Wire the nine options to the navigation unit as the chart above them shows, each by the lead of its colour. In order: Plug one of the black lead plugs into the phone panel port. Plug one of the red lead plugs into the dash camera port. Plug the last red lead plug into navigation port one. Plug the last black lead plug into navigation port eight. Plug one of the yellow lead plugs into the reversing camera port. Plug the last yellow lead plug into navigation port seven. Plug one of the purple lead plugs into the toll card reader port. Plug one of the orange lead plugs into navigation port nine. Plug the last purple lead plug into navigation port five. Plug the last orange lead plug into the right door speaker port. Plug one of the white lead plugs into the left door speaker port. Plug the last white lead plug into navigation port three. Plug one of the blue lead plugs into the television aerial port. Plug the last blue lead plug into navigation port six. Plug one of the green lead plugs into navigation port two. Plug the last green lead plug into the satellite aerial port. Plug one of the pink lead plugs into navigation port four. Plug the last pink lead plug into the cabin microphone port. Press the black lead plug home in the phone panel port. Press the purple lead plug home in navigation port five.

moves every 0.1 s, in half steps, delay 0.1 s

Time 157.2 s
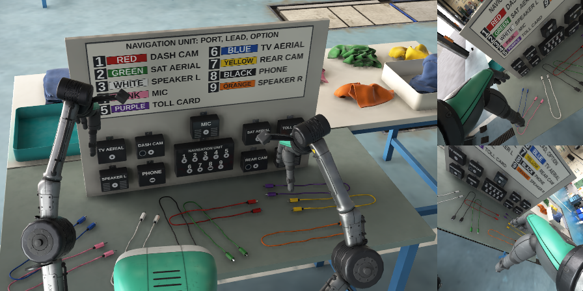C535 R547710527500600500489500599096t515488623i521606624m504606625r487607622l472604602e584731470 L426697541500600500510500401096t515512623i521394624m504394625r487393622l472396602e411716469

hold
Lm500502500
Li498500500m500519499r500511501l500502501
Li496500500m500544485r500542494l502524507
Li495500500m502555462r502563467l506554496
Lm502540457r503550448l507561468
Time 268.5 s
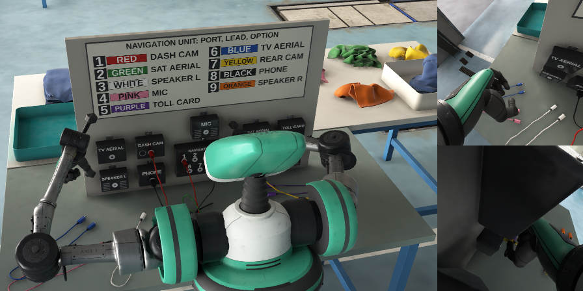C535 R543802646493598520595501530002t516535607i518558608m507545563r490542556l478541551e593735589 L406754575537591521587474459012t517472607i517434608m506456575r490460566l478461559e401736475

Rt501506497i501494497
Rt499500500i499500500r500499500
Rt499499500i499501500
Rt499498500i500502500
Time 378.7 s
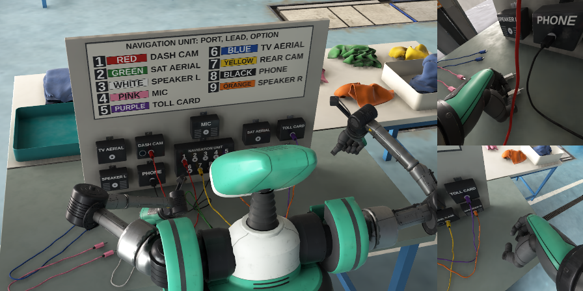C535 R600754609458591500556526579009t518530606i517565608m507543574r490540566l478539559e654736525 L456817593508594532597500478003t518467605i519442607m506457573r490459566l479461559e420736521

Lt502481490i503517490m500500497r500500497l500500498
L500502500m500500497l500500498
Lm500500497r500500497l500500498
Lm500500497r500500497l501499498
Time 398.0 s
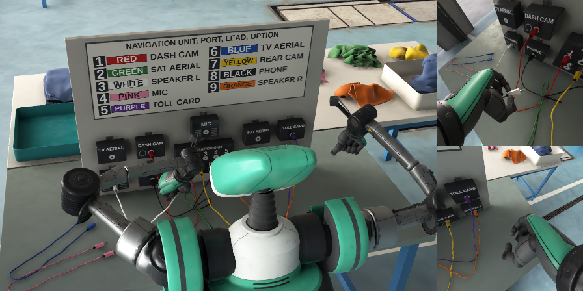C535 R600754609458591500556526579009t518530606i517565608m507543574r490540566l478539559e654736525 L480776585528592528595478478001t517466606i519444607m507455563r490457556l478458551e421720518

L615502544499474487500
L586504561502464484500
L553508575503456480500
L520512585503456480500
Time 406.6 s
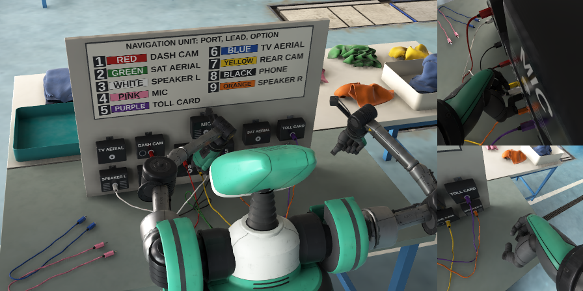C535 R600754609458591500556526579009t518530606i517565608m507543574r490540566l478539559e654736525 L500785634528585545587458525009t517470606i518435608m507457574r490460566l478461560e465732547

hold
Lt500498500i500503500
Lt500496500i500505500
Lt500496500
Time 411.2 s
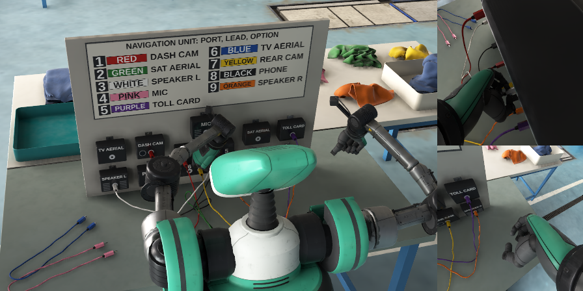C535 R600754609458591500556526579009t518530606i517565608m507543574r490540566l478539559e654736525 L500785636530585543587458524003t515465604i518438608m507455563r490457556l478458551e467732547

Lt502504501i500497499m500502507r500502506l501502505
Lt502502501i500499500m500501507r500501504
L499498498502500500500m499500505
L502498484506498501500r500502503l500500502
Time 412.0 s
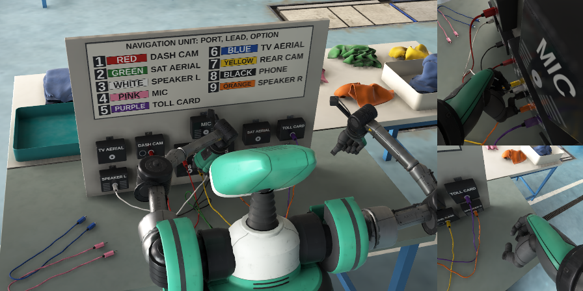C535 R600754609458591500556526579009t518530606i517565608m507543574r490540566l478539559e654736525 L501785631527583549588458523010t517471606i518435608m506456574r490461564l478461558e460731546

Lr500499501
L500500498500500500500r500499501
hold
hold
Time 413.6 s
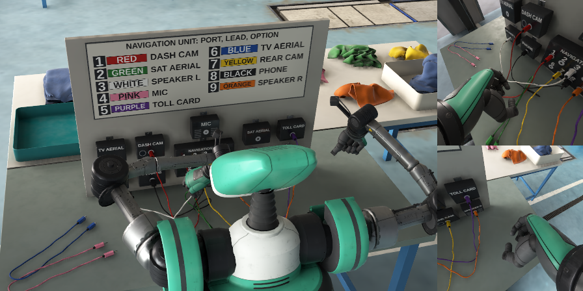C535 R600754609458591500556526579009t518530606i517565608m507543574r490540566l478539559e654736525 L492776589524589539597478491012t517473606i518434608m506457574r490460566l478461559e431721529

L377500465497512505500
L376500467499512506500
L376500467499512506500
L376500467499512504500e451522376
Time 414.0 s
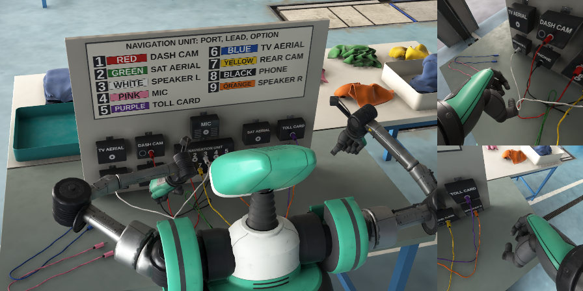C535 R600754609458591500556526579009t518530606i517565608m507543574r490540566l478539559e654736525 L466776581525590535596481480012t517473606i518434608m506457574r490460566l478461559e412725507

L376500467499512504500
L376498467499514506500
L376500467499512506500
L376502469500512506500
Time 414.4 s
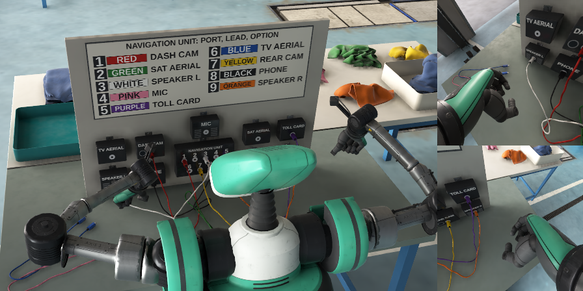C535 R600753609458591500556526579009t518530606i517565608m507543574r490540566l478539559e654736525 L440776574525591532594484471012t517473606i518434608m506457574r490460566l478461559e404731480

L376508477500516506500
L377518488500520508500
L386538508501528511500
L398558530503534513500
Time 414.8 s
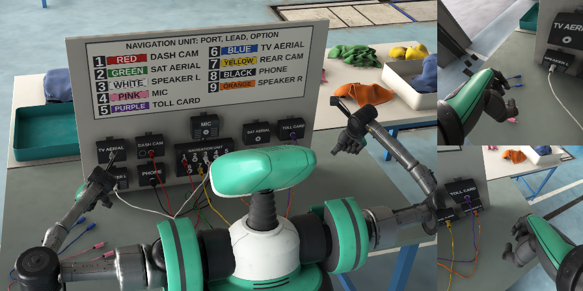C535 R600753609458591501556526579009t518530606i517565608m507543574r490540566l478539559e654736525 L414778569525592529591488460012t517473606i518434608m506457574r490460566l478461559e405737462

L412574546502538515500
L427582552505536514500
L452586544506526510500
L473586532504514507500
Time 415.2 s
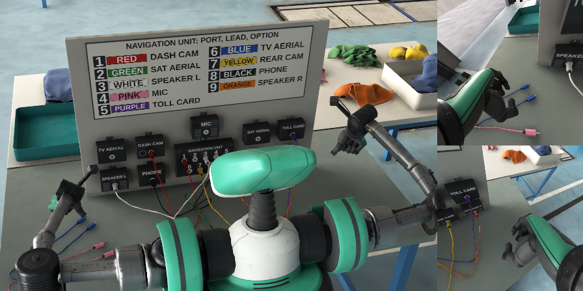C535 R600753609458591501556526579009t518530606i517565608m507543574r490540566l478539559e654736525 L394792577523594524578497438012t517473606i518434608m506457574r490460566l478461559e404738464

L491576520
L499562512e497498530
L502536507e499496518
hold
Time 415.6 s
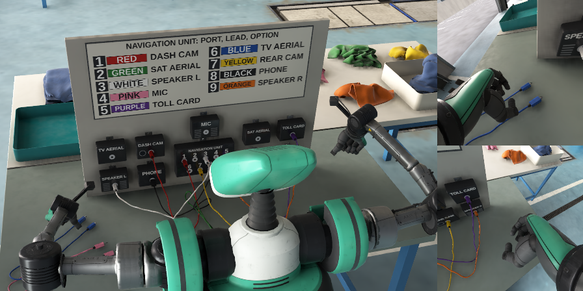C535 R600753609458591501556526579009t518530606i517565608m507543574r490540566l478539559e654736525 L390807582522594524574500433012t517473606i518434608m506457574r490460566l478461559e404738471

hold
hold
L505510520500490500500
L511520540500480500500
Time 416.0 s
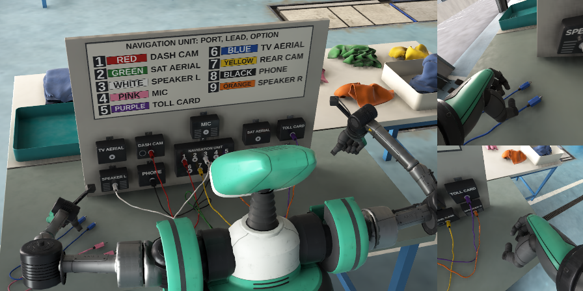C535 R600753609458591501556526579009t518530606i517565608m507543574r490540566l478539559e654736525 L390810582522594525574500433012t517473606i518434608m506457574r490460566l478461559e404738472

L513526545498480500500
L510528535498484501500
L505528522500490502500
L504526509
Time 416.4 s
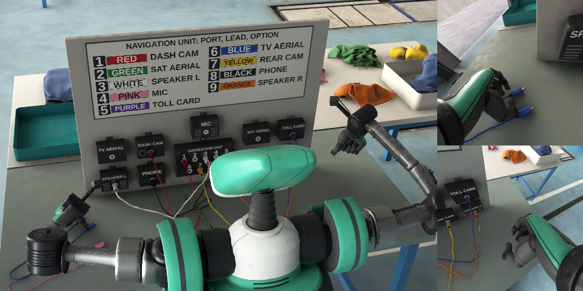C535 R600754609458591500556526579009t518530606i517565608m507543574r490540566l478539559e654736525 L392815591519595526582499443012t517473606i518434608m506457574r490460566l478461559e404738483

L502516500500498500500
Lt500500501
Lt500496501i500504500
hold
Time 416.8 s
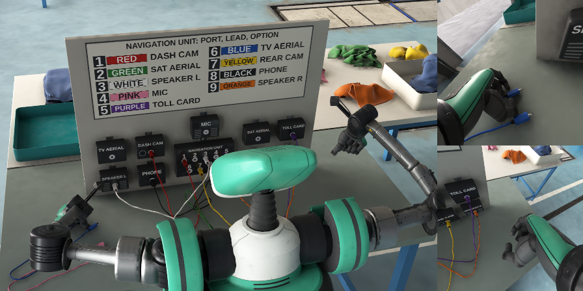C535 R600753609458591501556526579009t518530606i517565608m507543574r490540566l478539559e654736525 L392817592518595527584500445011t517472605i518434607m506457574r490460566l478461559e404739486

Li500504501
Li500504501
Lt500498501i501504501
Lt500498501i501504501
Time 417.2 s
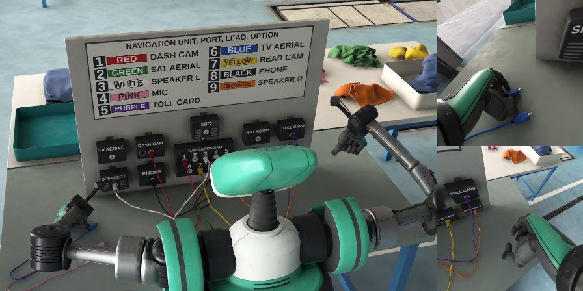C535 R601753609458591501556526579009t518530606i517565608m507543574r490540566l478539559e654736525 L393817592518595527584500445006t518468606i518438607m506457574r490460566l478461559e404739486

hold
Lt500494498i500506497m500500499r500500499l501500499
Lt501487493i502513492m500500497r500500497l501500497
Lt502481489i504517488
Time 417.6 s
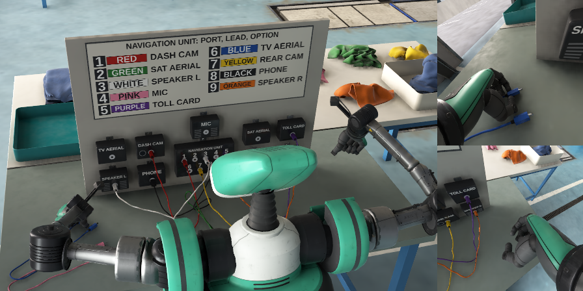C535 R601753609458591501556526579009t518530606i517565608m507543574r490540566l478539559e654736525 L393817592518595527584500445003t518467606i519441608m506457574r490460566l479461559e404739486

Lt502483490i504516490m500500497r500500497
Lt502482491i504517491m500500497r500500497l500500498
Lm500500497l501499498
Lm500500497r500500497l501499498
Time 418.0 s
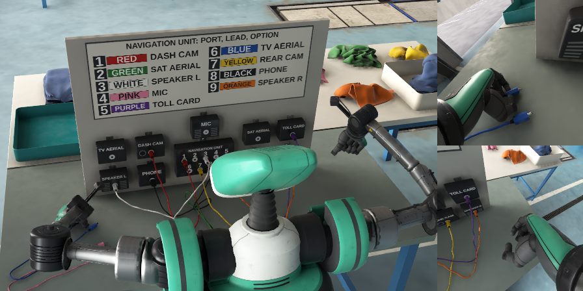C535 R601753609458591501556526579009t518530606i517565608m507543574r490540566l478539559e654736525 L393817592518595527584500445000t518465604i519443606m506457570r490460562l479461556e404739486

Lt502482490m500500497l500499498
L500496492500500500500m500500497r500499497l500500498
L503474478
L508450467m500499497l500499498
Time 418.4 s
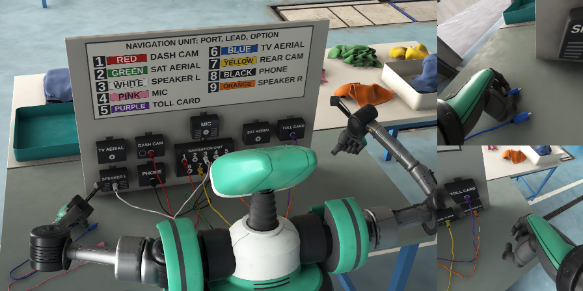C535 R600754609458591501556526579009t518530606i517565608m507543574r490540566l478539559e654736525 L393817591518595527584500445000t518465605i519443607m506457566r490459559l479460553e404739485

L514436462500498498500t501484490i503515491r499499498
L522428469499490496500t502482489i504517490
L534422480496480491500m500499499r499499499l500499499
L547418493492468483500r500498499
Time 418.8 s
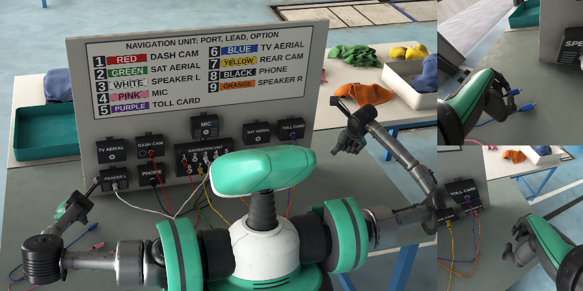C535 R600753609458591501556526579009t518530606i517565608m507543574r490540566l478539559e654736525 L395805584518594528585499448001t518465606i519443607m506456563r490458556l478459551e403738475

L557418504491458477500
L565418512492454475500
L567418513494452476500e505464555
L569420513496452474500
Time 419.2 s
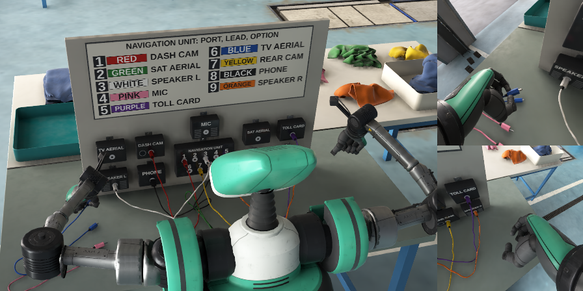C535 R600753609458591500556526579009t518530606i517565608m507543574r490540566l478539559e654736525 L406788584523593529595484474001t518465606i519443607m506455563r490457556l478458551e404734478

L571420512498452475500
L570428518498452475500
L565438527500456475500
L547462543503466480500
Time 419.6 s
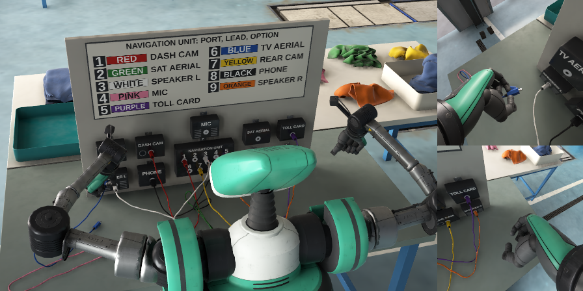C535 R600753609458591501556526579009t518530606i517565608m507543574r490540566l478539559e654736525 L421772587528588537594467508001t518465606i519443607m506455563r490457555l478458551e406727489

L518494560501480488500
L495516567
L487522561500498498500
L490518541
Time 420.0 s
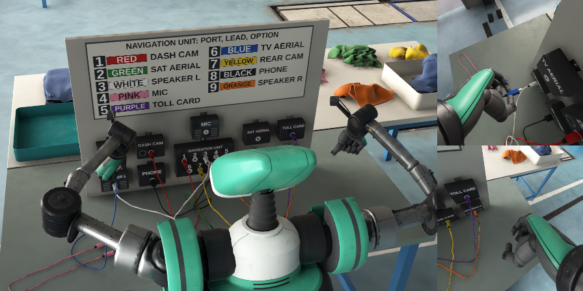C535 R600753609458591501556526579009t518530606i517565608m507543574r490540566l478539559e654736525 L426769599530585543588458523001t518465606i519443607m506455563r490457555l478458550e410724502

L496508517
Lt502483490i503515491
Lt502487493i502511494m500500499
Lt501492496i501507497r500500499
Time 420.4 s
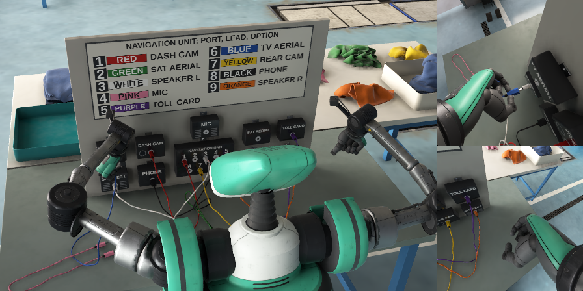C535 R600753609458591501556526579009t518530606i517565608m507543574r490540566l478539559e654736525 L425771604530585543588458523001t518465606i519443607m506455563r490457555l478458550e412725506

hold
hold
L500498500m500500501r499500500
hold
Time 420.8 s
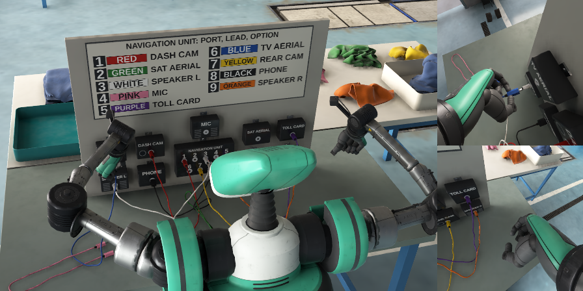C535 R600753609458591500556526579009t518530606i517565608m507543574r490540566l478539559e654736525 L425771604530585543588458523002t517466606i518443607m506455562r490457555l478458550e412725506

L499498506498498500500
L493498519494496499500
L489498526492496498500
L491498527
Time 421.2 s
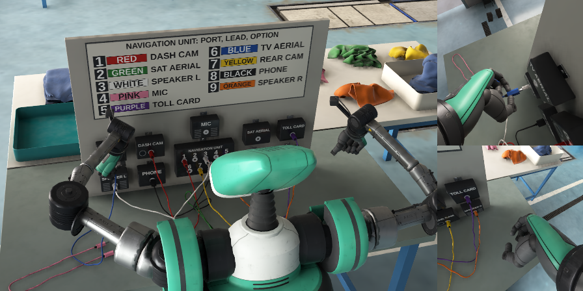C535 R600753609458591501556526579009t518530606i517565608m507543574r490540566l478539559e654736525 L424771606530586542587458525002t517466606i518443607m506455563r489457555l478458550e413724509

L494500525
L492500523
L494500517
hold
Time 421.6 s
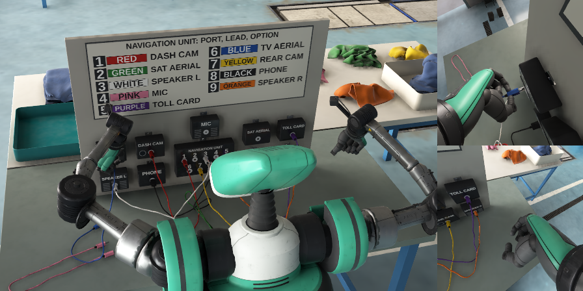C535 R600753609458591501556526579009t518530606i517565608m507543574r490540566l478539559e654736525 L423771611530586540587458526002t517466606i518443607m506455563r489457555l478458550e416724514

Lt502491494i501506497
hold
hold
L499498504
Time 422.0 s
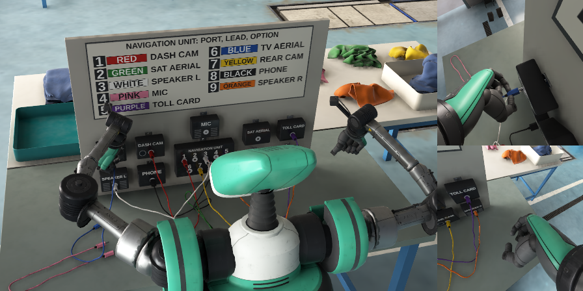C535 R600753609458591500556526579009t518530606i517565608m507543574r490540566l478539559e654736525 L422771612530586541587458526002t518466606i518442607m506455563r489457555l478458550e417724515

L498498510
L499500510
L499500510
L498500510t501491495i501508496
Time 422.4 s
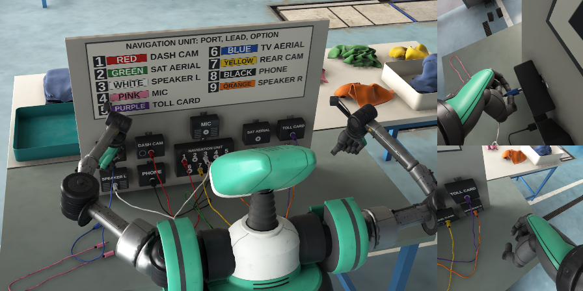C535 R600753609458591500556526579009t518530606i517565608m507543574r490540566l478539559e654736525 L422771614530586540587458527002t518465605i518442607m506455563r489457555l478458550e418724516

L499500510t502489494i502510495
L499500512t502487493i502512494
L499500512t503485492i503514493
L499498510t504484490i503515491
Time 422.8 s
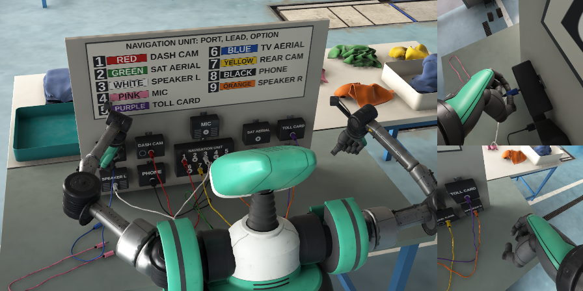C535 R600753609458591501556526579009t518530606i517565608m507543574r490540566l478539559e654736525 L422771615530586541587458527001t517465605i518442607m506455563r489457555l478458550e419724517

L499498510t505482489i504517490
L501496511
L501496513
hold
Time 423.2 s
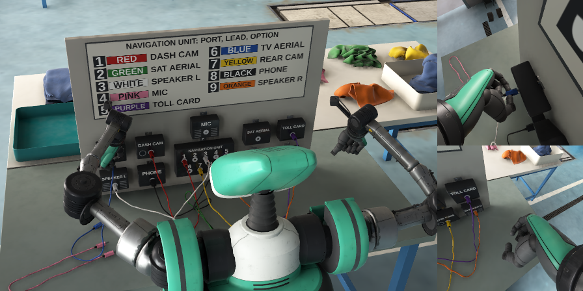C535 R600753608458591501556526579009t518530606i517565608m507543574r490540566l478539559e654736525 L422771615530587541587458527001t516464605i518442607m506455563r489457555l478458550e419724518

L498496514
hold
L500496516
hold
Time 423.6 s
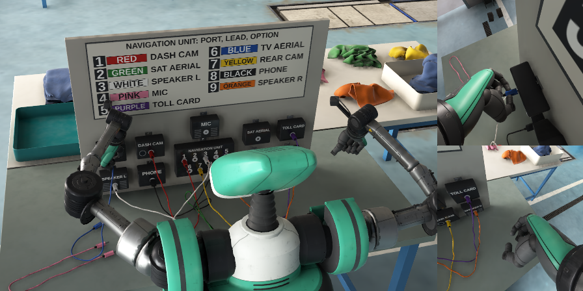C535 R600753608458591501556526579009t518530606i517565608m507543574r490540566l478539559e654736525 L422771615530587540587458527000t515464605i518442607m506455563r489457555l478458550e420724518

L498498516t505484490i504518488
L498498516
hold
hold
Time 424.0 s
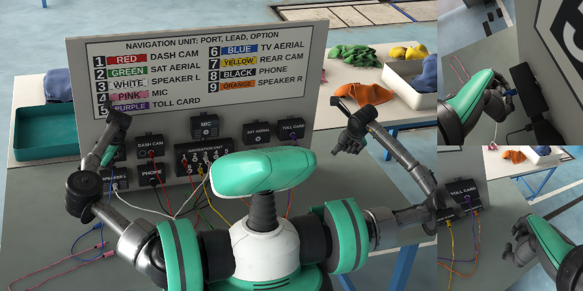C535 R600753608458591501556525579009t518530606i517565608m507543574r490540566l478539559e654736525 L422771616529587540587458527000t514463604i518442607m506455563r489457555l478458550e420724519

L500498516
hold
L501500519
hold
L501500519
L502500517
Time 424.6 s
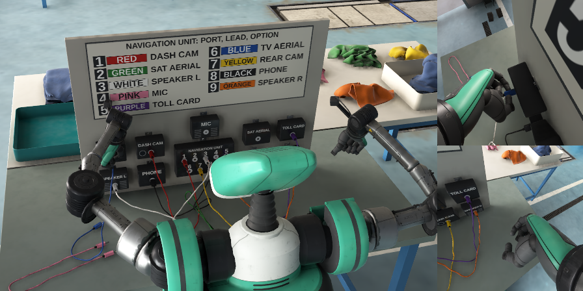C535 R600753608458591501556525579009t518530606i517565608m507543574r490540566l478539559e654736525 L422771617529586541587458527000t514463604i518442607m506455563r489457555l478458550e421724520

hold
hold
hold
hold
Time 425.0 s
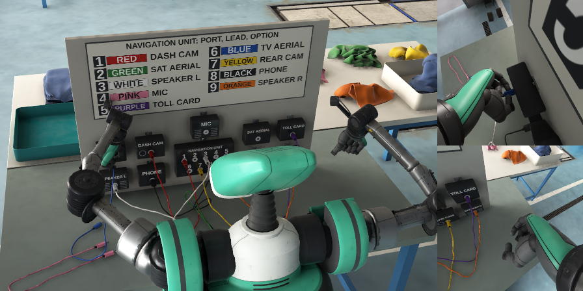C535 R600753608458591501556525579009t518530606i517565608m507543574r490540566l478539559e654736525 L422771617529586541586458527000t514463604i518442607m506455563r489457555l478458550e421725520

L502498509
L501498502
L502498499
L501498496t504488494i503514492
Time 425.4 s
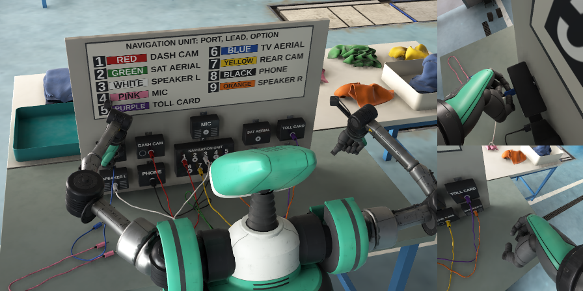C535 R600753609458591501556526579009t518530606i517565608m507543574r490540566l478539559e654736525 L422771617529586541587458527000t515463604i518442607m506455563r489457555l478458550e420724519

Lt501496498i501505498
Lt499500500i500499500
L502498499t499501500
Lt500502500i500499499
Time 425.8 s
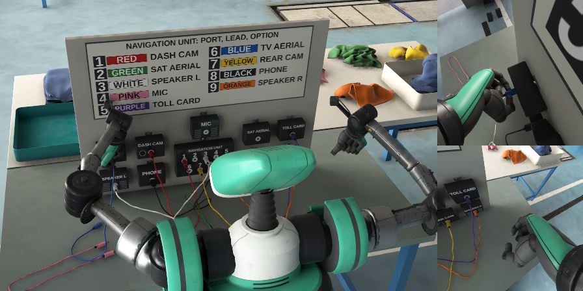C535 R600753609458591501556526578009t518530606i517565608m507543574r490540566l478539559e654736525 L422771617530586541587458526002t515464605i518440608m506455563r489457555l478458550e420724519

Lt500503501i500499499
Lt500505501i499496499m500501502r500501501l500501501
Lt501505501i499496500m500501505r501503503l501503503
Lm500500506r500501505l500501504
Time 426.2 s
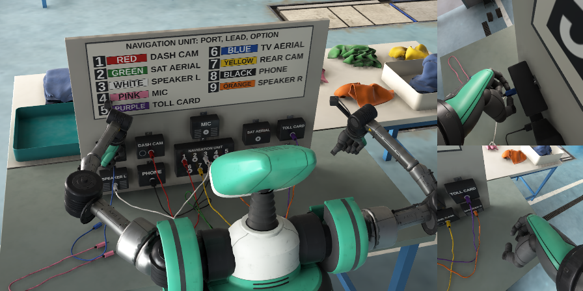C535 R600754609458591500556526579009t518530606i517565608m507543574r490540566l478539559e654736525 L422771616530586541587458526007t515469605i518437607m506455564r489458556l478459551e420724519

Lt502501501m500500506r500501504l501501506
L500500498m500500506r500501507l501501505
L504498484508496502500m500501505r500501505l500500503
L507496471516492504500r500500504l500500502e472492458
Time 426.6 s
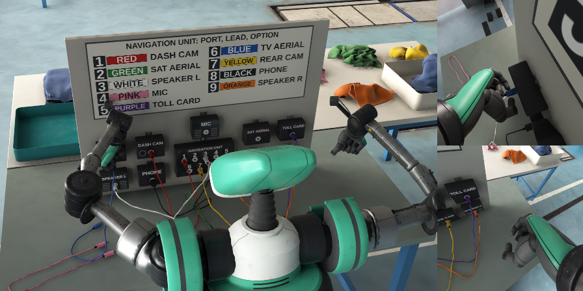C535 R600754609458591500556526579009t518530606i517565608m507543574r490540566l478539559e654736525 L422771616529586541587458527010t517471606i517435607m506456572r490460563l479461557e420724518

L507496463517492504500l500500502
L508496467516492504500l501500501
L505498481510494502500l501500501
L503498495504498501500
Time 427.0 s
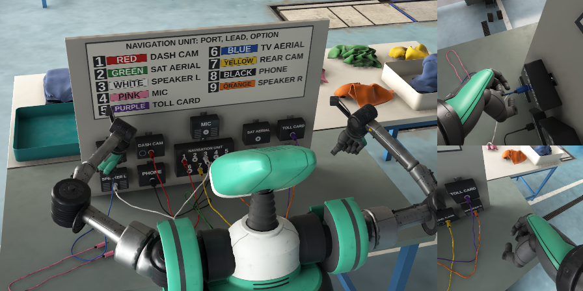C535 R600753609458591501556526579009t518530606i517565608m507543574r490540566l478539559e654736525 L424770610524582553586458527010t517471606i517435608m506457574r490460566l479461559e414724509

hold
hold
L503488474500500502500t500503500i500498500
L507476448499500506500
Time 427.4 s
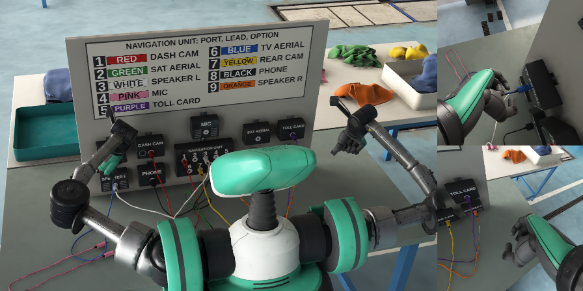C535 R600754609458591500556526579009t518530606i517565608m507543574r490540566l478539559e654736525 L424770609523581553587458527010t517471606i517435608m506457574r490460566l479461560e413724508

L510466428498500508500i500498500
L512464420496502507500
L505470417496506509500
L493480416494512509500
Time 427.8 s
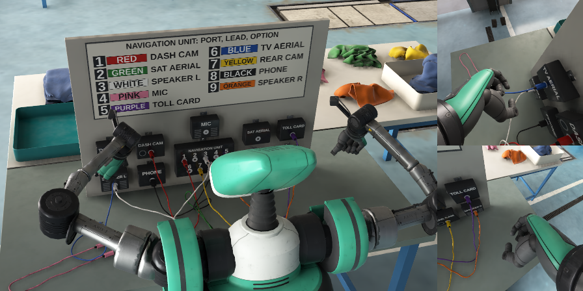C535 R600753609458591500556526579009t518530606i517565608m507543574r490540566l478539559e654736525 L426763594519583552589463527014t517473606i517433608m506457574r490460566l479461560e409723498

L469504418493528511500
L448528421492542515500
L436544426492550515500
L433550431494552515500
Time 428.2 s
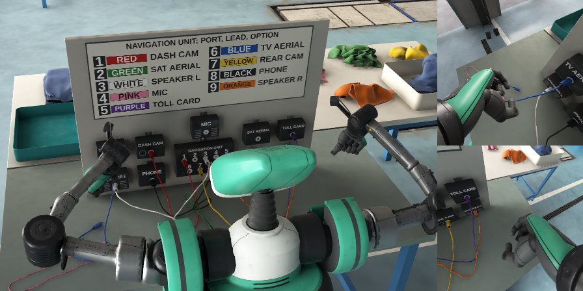C535 R600754609458591500556526579009t518530606i517565608m507543574r490540566l478539559e654736525 L418766577522587544596472507014t517473606i517432608m506457574r490460566l479461560e404728480

L432552433496552516500
L432552433496552516500
L432550433498552516500
L432552433500552516500e535540404
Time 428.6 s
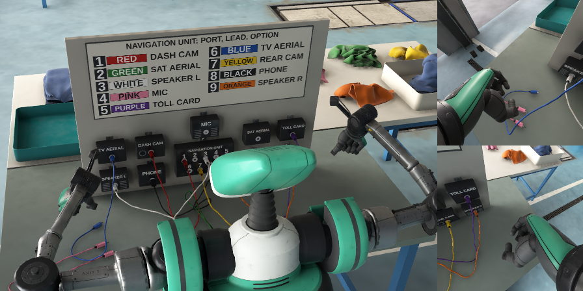C535 R600753609458591500556526579009t518530606i517565608m507543574r490540566l478539559e654736525 L404777563527591532594483471014t517473606i517432608m506457574r490460566l479461560e406739457

L435554432502552517500e540542415
L437554432504550516500
L438556435505550514500
L443566438505546514500
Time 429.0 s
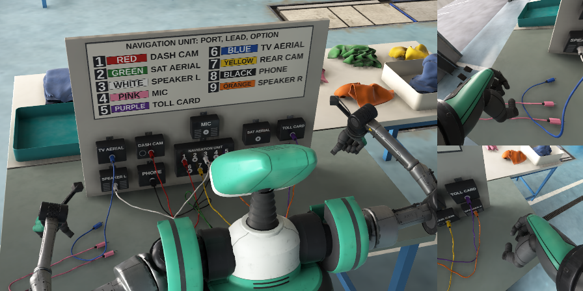C535 R600753609458591501556526579009t518530606i517565608m507543574r490540566l478539559e654735525 L390788548526593524578494438014t517473606i517432608m506457574r490460566l479461560e413747439

L459572459503532511500e519514474
L479578478502518507500e508514492
L492572492
L499554498
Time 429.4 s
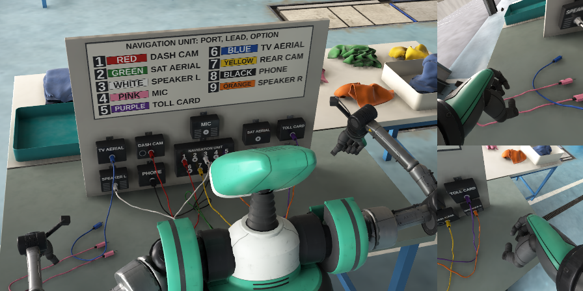C535 R600754609458591500556526579009t518530606i517565608m507543574r490540566l478539559e654736525 L383804541525595521564500423014t517473606i517432608m506457574r490460566l479461560e418749433

L501532496500500500500
L500510498
L500500500
hold
hold
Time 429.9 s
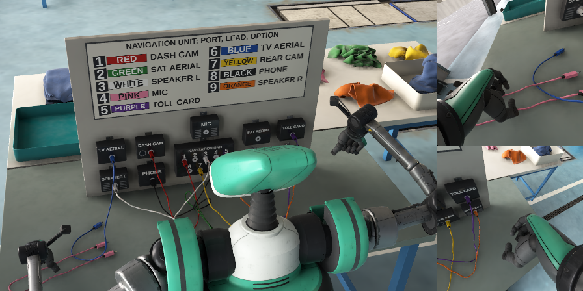C535 R600753609458591501556526579009t518530606i517565608m507543574r490540566l478539559e654736525 L383810540525594521564500423014t517473606i517432608m506457574r490460566l479461560e417749433

hold
L508508518
L514518534
L514526534
L512526526e481480528
